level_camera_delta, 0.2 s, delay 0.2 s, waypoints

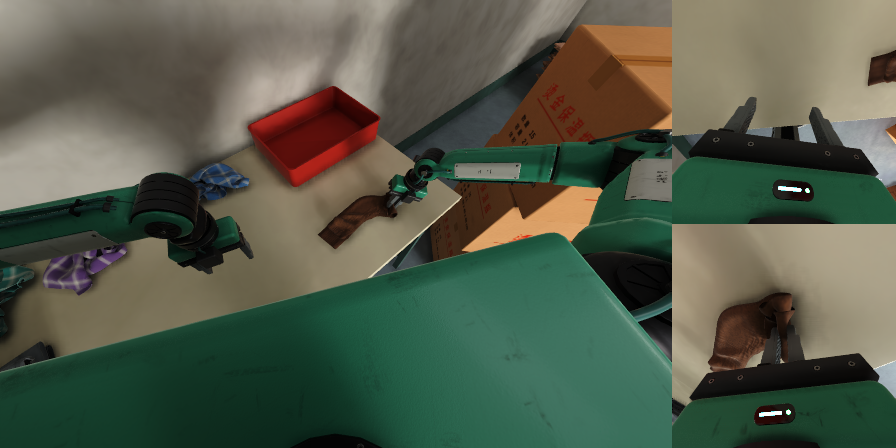R 199 663 459, -30 95 2, 95 30 -7, 11. L -235 473 179, 0 100 -1, 92 0 39, 79. Base. Head -14 60. Camera 683, 0 87 50, 100 0 0

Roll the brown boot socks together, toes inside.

R496502500500500499495 L500500500 B500500500
